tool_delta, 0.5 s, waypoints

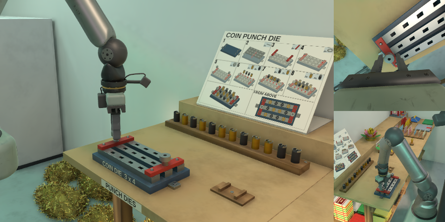R -140 331 867, 0 100 0, 24 0 -97, 36. Base. Camera 405, 0 29 96, 100 -1 0

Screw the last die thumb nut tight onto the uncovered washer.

R500500500500500466501
